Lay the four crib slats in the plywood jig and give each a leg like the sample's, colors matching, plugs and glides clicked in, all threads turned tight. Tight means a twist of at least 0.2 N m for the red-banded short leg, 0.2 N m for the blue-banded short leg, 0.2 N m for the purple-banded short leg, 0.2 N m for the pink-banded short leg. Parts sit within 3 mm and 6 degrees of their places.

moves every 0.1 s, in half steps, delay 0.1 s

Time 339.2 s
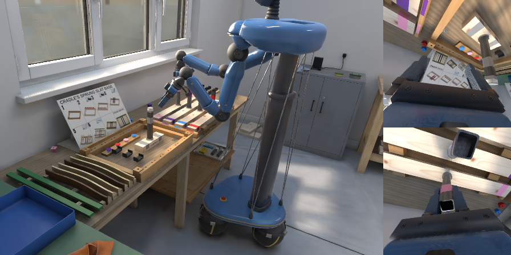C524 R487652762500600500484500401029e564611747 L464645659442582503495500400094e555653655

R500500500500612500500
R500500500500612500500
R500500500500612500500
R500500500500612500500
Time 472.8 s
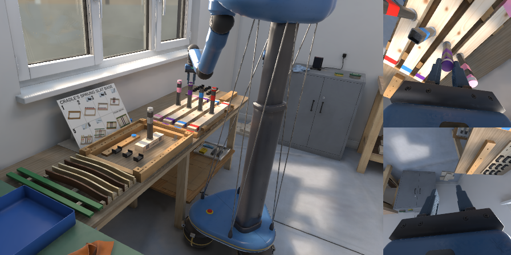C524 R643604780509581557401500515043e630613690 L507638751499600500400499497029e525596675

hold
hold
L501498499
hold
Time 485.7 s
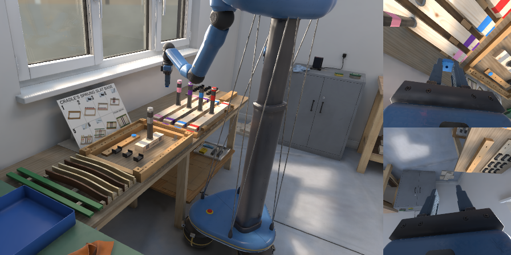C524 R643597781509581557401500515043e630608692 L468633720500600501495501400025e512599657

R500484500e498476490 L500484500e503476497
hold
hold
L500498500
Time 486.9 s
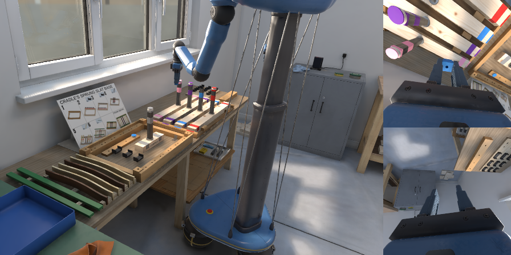C524 R643594780509581557401500515043e630603690 L486631727499600501482501402025e519595657

L608500538500522500500
L609500537499522499500
L605498535499522499500
L598496531500520497500
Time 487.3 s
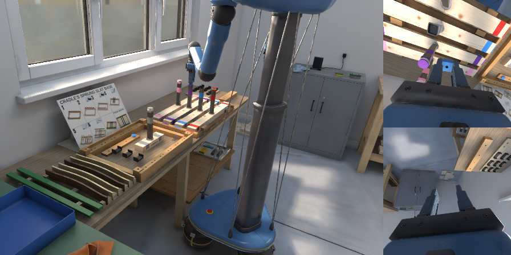C524 R643594780509581557401500515043e630603690 L511631736499600500465500406025e527595660

L578502523500516497500
L555510515499512499500
L531518508
L511524503500502500500
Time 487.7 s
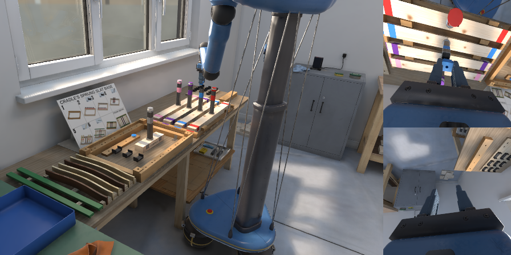C524 R643595781509581557401500515043e630603690 L525632740499600500455500410025e533594663

L500516500
hold
hold
hold
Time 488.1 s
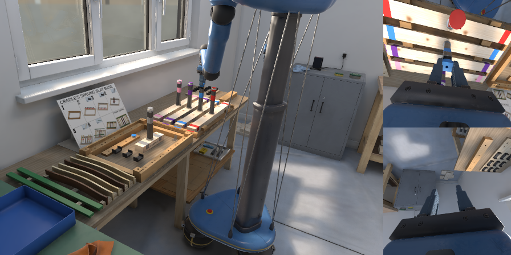C524 R643594780509581557401500515043e630603690 L527635740499600500455500411025e533594663

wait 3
L501506499500498500500
L504514499500496500500
L504518499
L501520499
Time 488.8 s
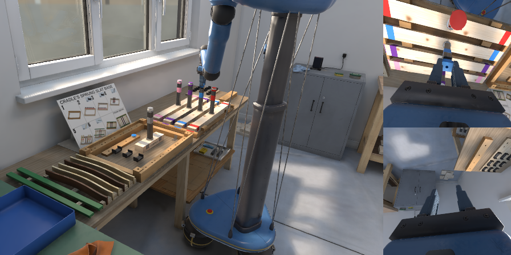C524 R643594780509581557401500515043e630603690 L527637740499600500456499410025e533594662

L500520500
L499520499
L500518500
L500522497
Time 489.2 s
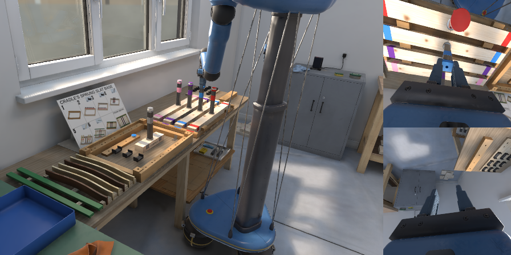C524 R643594781509581557401500515043e630603690 L527641740499600500456499410025e534594662

L500532497
L500538497
L499540499
hold
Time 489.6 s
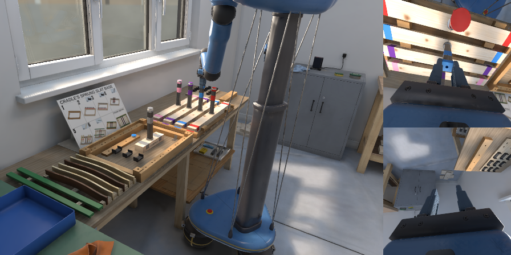C524 R643594779509581558401500515043e630603690 L527641740499600501456500410025e533594662

hold
L499528499
L500516497
L501506499
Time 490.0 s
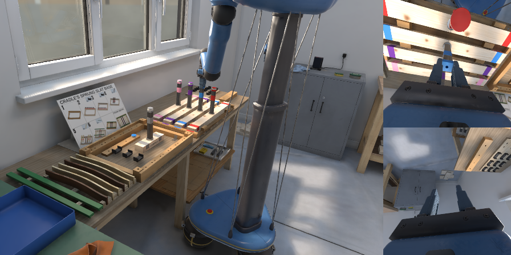C524 R643594780509581558401500515043e630603690 L527641740499600500456500410025e533594662

L501498499
L501496499
hold
hold
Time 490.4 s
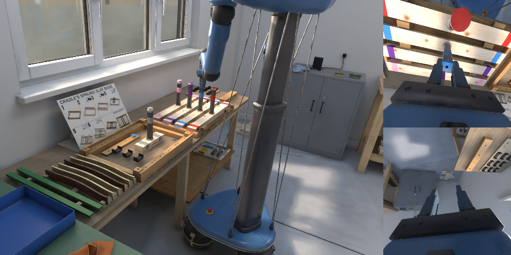C524 R642595781509581557401500515043e630603691 L527641740499600500456500410025e534595661

hold
L500496500
hold
L500496500500500500513
hold
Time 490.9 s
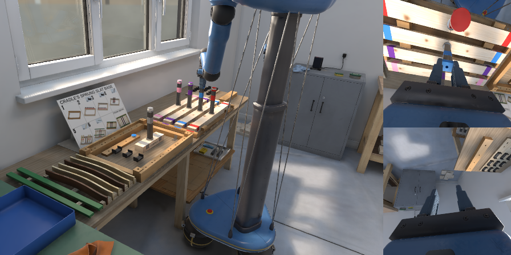C524 R642594781509581557401500515043e630603690 L527641740499600500456500410025e534595661

hold
hold
hold
L500500497
hold
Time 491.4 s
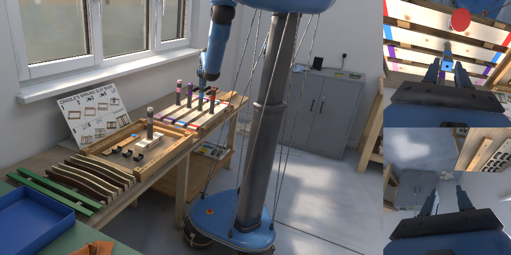C524 R643594780509581557401500515043e630603690 L527640740499600500456500410038e534595661

hold
hold
L500486500
L499472499500498500510
L489468489500486500500
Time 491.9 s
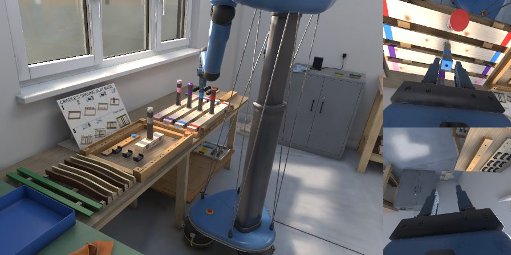C524 R643594781509581557401500515043e630603690 L527639740499600500456500410038e534595662

L473472473500472500500
L450486451500454500500
L430504432500438500500
L421520420500430500500
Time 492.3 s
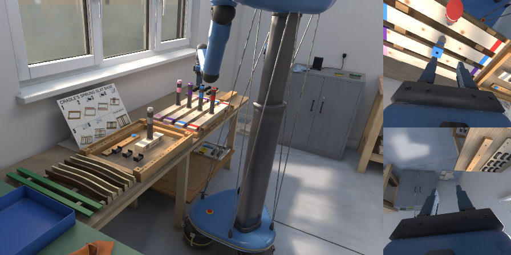C524 R643595781509581557401500515043e630603690 L519634732499600500483500401048e532596658

L417528416500426500500
L418532415500426500500
L420536416500426500500
L420538416499428499500
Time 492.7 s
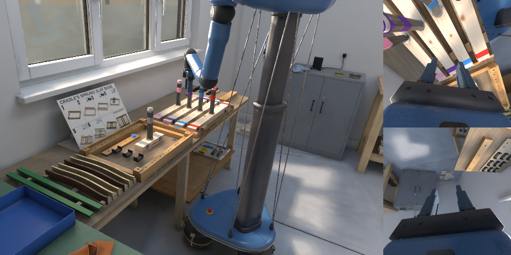C524 R642594780509581557401500515043e630603690 L500640714500600500539500408048e529601643

L420538416499428499500
L420538416499428501500
L420538416499428501500
L418538415499428501500
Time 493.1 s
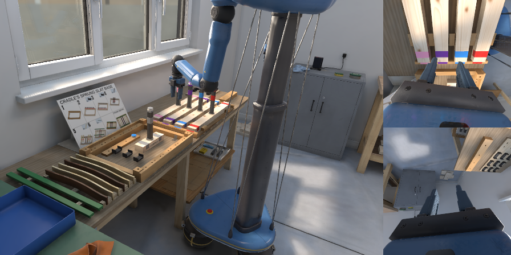C524 R643594781509581557401500515043e630603690 L483649695501600500582499443048e530602633

L417538416499428501500
L418540418499428501500
L418540418499428501500
L418540418499428501500
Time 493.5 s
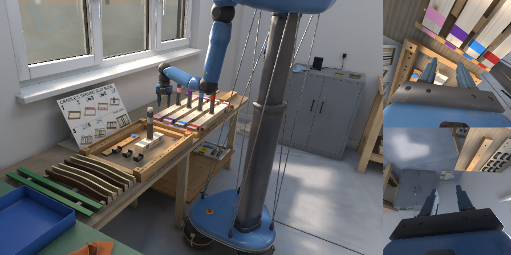C524 R643594780509581557401500515043e630603690 L465658676501600500600499495048e529603629

L418540418499428501500
L418540418499428501500
L417542416499430501500
L417546419499430501500
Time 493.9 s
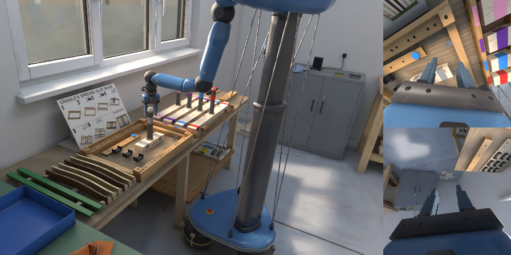C524 R643594780509581557401500515043e630603690 L447667658501600500587499549048e522602629

L420548422499432501500
L431550433499442501500
L444550448499454501500
L464546471500474503500
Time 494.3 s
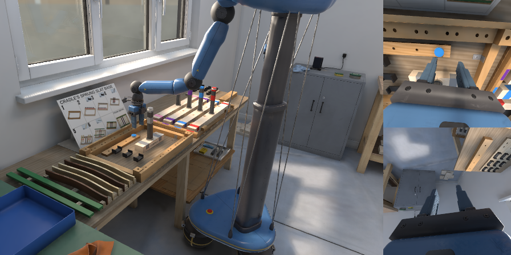C524 R643594780509581557401500515043e630603690 L431678642502600500554499584048e508599628

L483536489500490503500
L496518499
hold
hold
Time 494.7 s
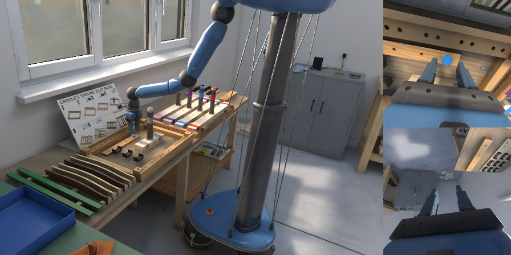C524 R642594780509581557401500515043e630603690 L428684639501600500547499588048e501596628

L500500500
hold
hold
hold
L499514501
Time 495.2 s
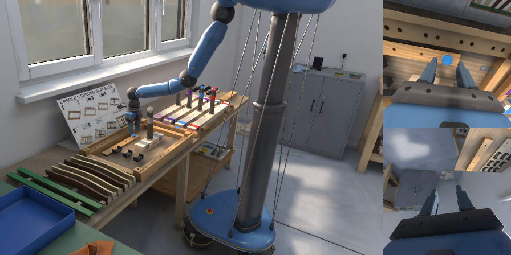C524 R643594780509581557401500515043e630603690 L428684639500600500547500588048e501596628

L499530501
L499534499
L499528499
L497516500
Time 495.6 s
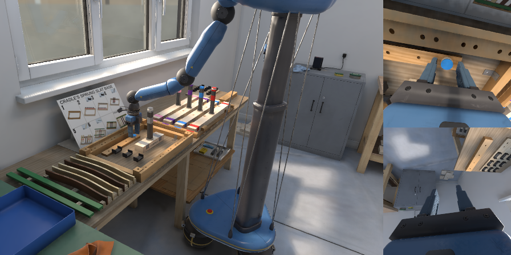C524 R643594780509581557401500515043e630603690 L428690639501600500547500588048e498594628

hold
hold
L503498500500500500460
L503498500500500500460
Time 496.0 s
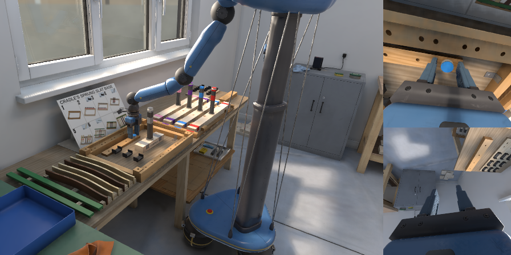C524 R643594780509581557401500515043e630603690 L427692639500600500547500588048e496594629

L500500500500500500460
hold
hold
L500500500500500500466
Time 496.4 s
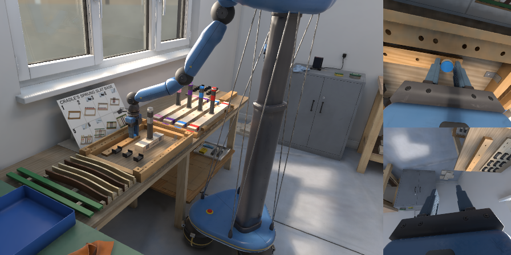C524 R643594780509581557401500515043e630603690 L427692639500600500547500588030e496594629

hold
hold
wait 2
L500488500
L503474500500502500500
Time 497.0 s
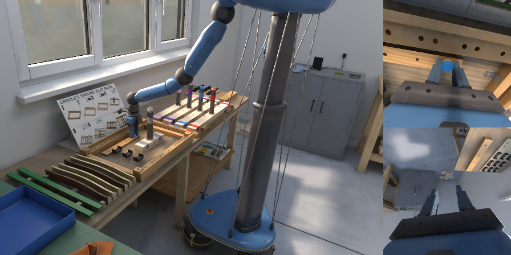C524 R643594780509581557401500515043e630603690 L427691639500600500547500588029e496594629

L519466510500512500500
L537460522500528500500
L553454540500548500500
L564450557500566500500
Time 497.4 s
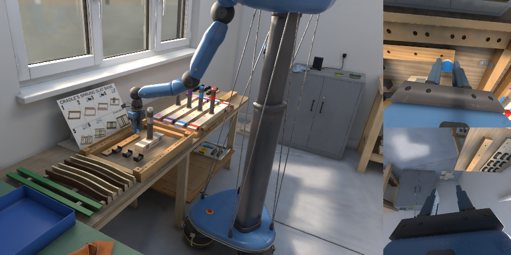C524 R642594780509581557401500515043e630603690 L433683642500600500560500580029e505597628

L570452568501576499500
L573456574501580499500
L572458575501582499500
L572460575501582499500
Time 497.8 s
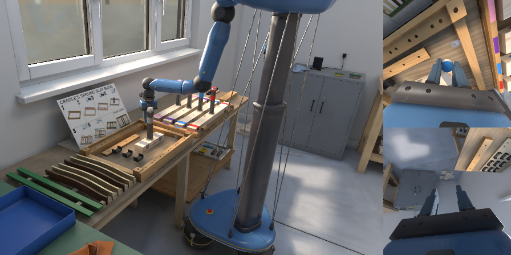C524 R643594781509581557401500515043e630603690 L446674655500600500591500541029e520602629

L572460575500582500500
L570460577500582500500
L570460577501582499500
L570462577501582499500
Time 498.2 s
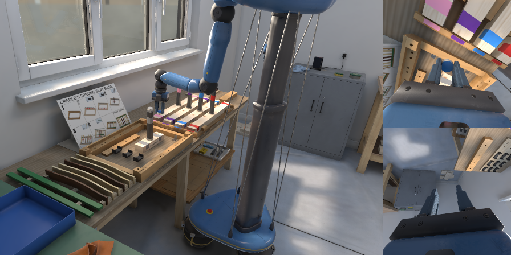C524 R643594780509581557401500515043e630603690 L463664674500600500596500473029e529603628

L570462577501582499500
L569462575501582499500
L569460575501582501500
L570460577501582501500
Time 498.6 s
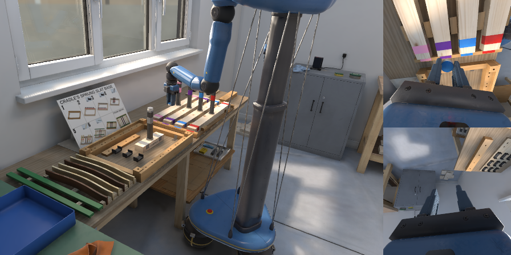C524 R643594780509581557401500515043e630603690 L477656688500600500568500427029e531603629

L569462578500582500500
L569462578500582500500
L570460577501582499500
L570460577503582500500
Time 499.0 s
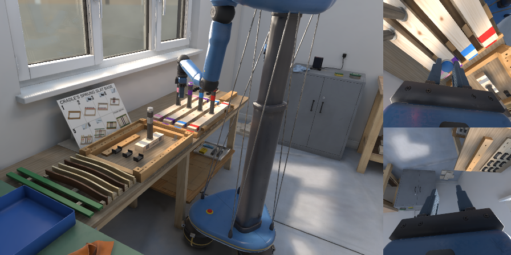C524 R643594780509581557401500515043e630603690 L494647707499600501505501400029e530602635

L569462575501582501500
L569462575500582500500
L567462574500580500500
L567462571501580501500
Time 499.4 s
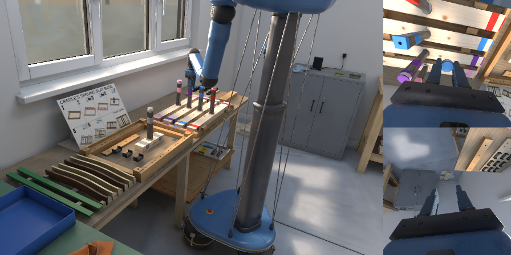C524 R643594780509581557401500515043e630603690 L507639722499600502452501412029e530600646

L566466567499576501500
L560470559499570501500
L547478543499554499500
L533490526497538500500
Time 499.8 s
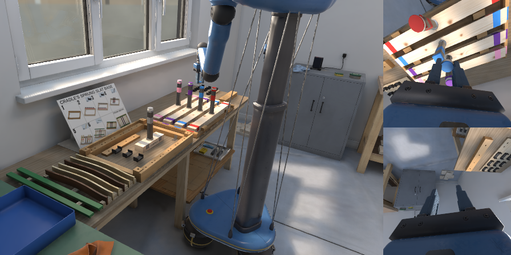C524 R643595781509581557401500515043e630603690 L523631738499600502409500458029e532595660

L517506511497520500500
L506518503500508500500
L500512500
hold
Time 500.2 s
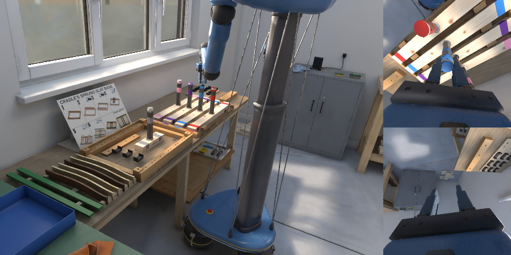C524 R643595781509581557401500515043e630603690 L527633740499600500404499471029e533594663

L500500500
hold
hold
hold
hold
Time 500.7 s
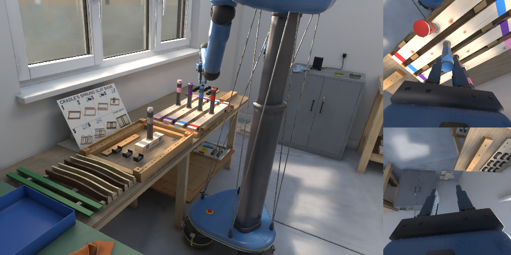C524 R643594781509581557401500515043e630603690 L527633740499600500404499471029e533594663

L500508497
L503518497
L501522499
L500518500
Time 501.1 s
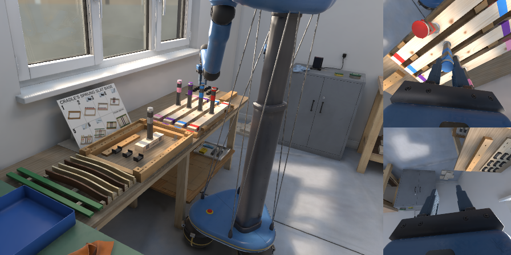C524 R643594780509581557401500515043e630603690 L527636740499600501404499471029e533594662

L500516500
L500516500
L501518499
L500524497
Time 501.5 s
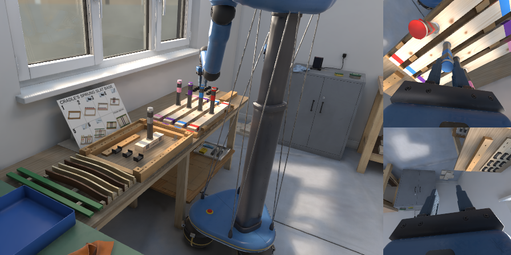C524 R643594780509581558401500515043e630603690 L527638740499600501404499471029e533594662

L500532497499500499500
L499536499
L500536500
hold
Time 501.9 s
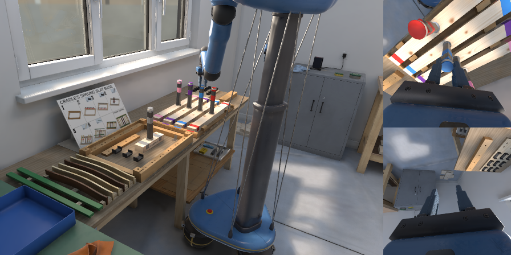C524 R643594779509581558401500515043e630603690 L527638740499600501404500471029e533594662

hold
L501526499
L501514499
L501504499
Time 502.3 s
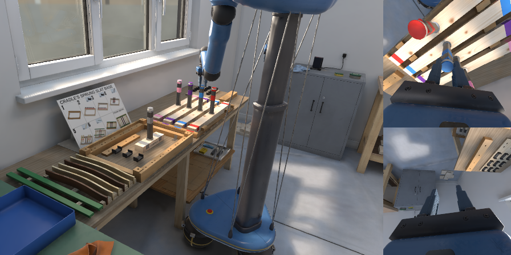C524 R643594780509581558401500515043e630603690 L527638740499600501404499471029e533594662

L501496499
L501494499
hold
hold
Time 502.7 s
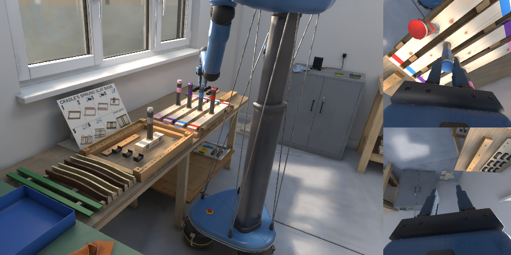C524 R643595781509581557401500515043e630603691 L527638740499600501404500471029e534595661

L500494500
hold
hold
L501494499500500500514
